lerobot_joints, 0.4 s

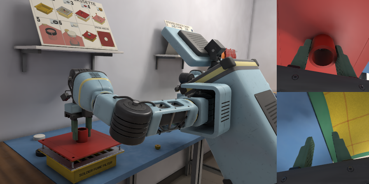R joints 132 51 -87 130 -80 94 -96, 397 -199 91, 0 -1 -100, -9 -100 1, 35. L joints 120 92 -71 106 95 -105 14, 392 535 121, -1 -1 -100, -2 -100 1, 44. Torso joints 305. Base. Camera -293 997 410, 66 -74 -15, -74 -67 4
{"right_j1.pos": 132.1, "right_j2.pos": 51.1, "right_j3.pos": -87.5, "right_j4.pos": 129.6, "right_j5.pos": -79.9, "right_j6.pos": 94.1, "right_j7.pos": -96.2, "right_grip.pos": 32, "left_j1.pos": 120.2, "left_j2.pos": 91.8, "left_j3.pos": -70.9, "left_j4.pos": 106.4, "left_j5.pos": 95.2, "left_j6.pos": -105.2, "left_j7.pos": 14.2, "left_grip.pos": 40, "t1.pos": 304.9, "forward.pos": 0.0, "left.pos": 0.0, "turn_left.pos": 0.0}

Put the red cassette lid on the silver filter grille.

{"right_j1.pos": 132.1, "right_j2.pos": 51.2, "right_j3.pos": -87.5, "right_j4.pos": 129.6, "right_j5.pos": -80.0, "right_j6.pos": 94.1, "right_j7.pos": -96.2, "right_grip.pos": 32, "left_j1.pos": 119.9, "left_j2.pos": 92.2, "left_j3.pos": -71.1, "left_j4.pos": 107.2, "left_j5.pos": 94.6, "left_j6.pos": -104.3, "left_j7.pos": 13.9, "left_grip.pos": 31, "t1.pos": 305.0, "forward.pos": -0.2, "left.pos": 0.0, "turn_left.pos": 0.0}
